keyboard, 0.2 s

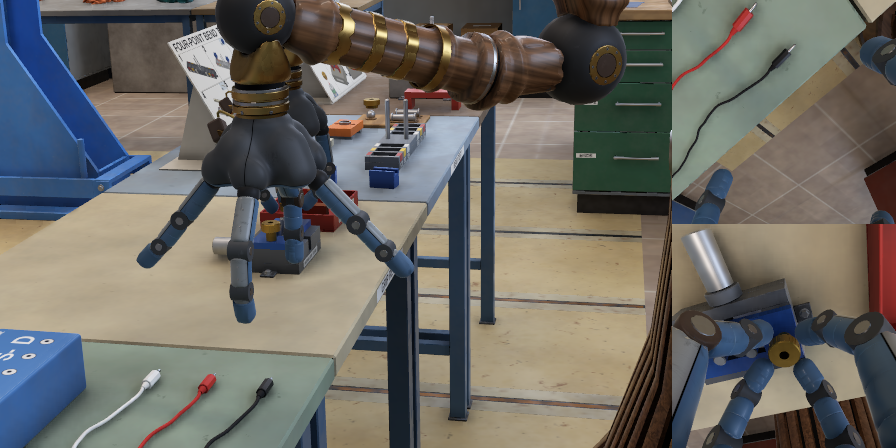R -91 471 1699, 0 100 0, 97 0 25, 33, tips 0 -26 179, 27 0 179, 0 26 179, -26 -1 179. L -85 403 1152, 0 100 0, 24 0 97, 162, tips 0 91 179, 144 0 160, 0 -91 179, -146 0 158. Base. Camera 1352, -1 29 96, 100 4 0

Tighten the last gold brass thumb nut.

R> f1 x1
